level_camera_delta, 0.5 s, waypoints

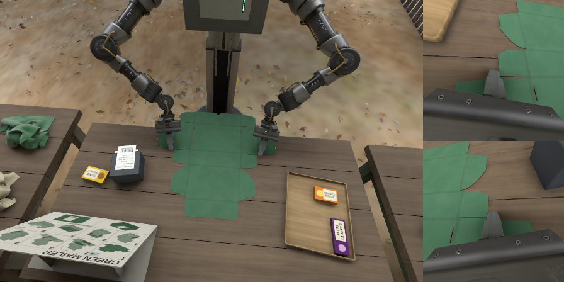R -184 874 524, 8 70 -71, -99 0 -12, 0. L 237 874 492, -20 70 -69, -96 1 29, 0. Base. Camera 1690, 1 84 54, 100 -1 0

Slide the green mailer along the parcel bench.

R516475503515480506540 L504494494501509497501 B500500500
